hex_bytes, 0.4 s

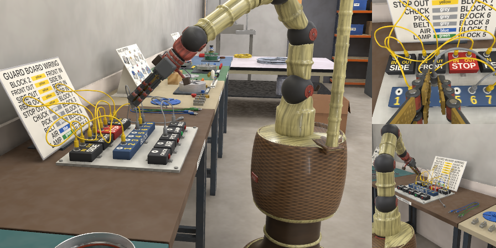R -166 281 1340, -70 71 7, 12 2 99, 12. Base. Camera 1322, 0 27 96, 100 -1 0

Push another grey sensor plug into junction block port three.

6266E3A3678D9887F0FFF800800800
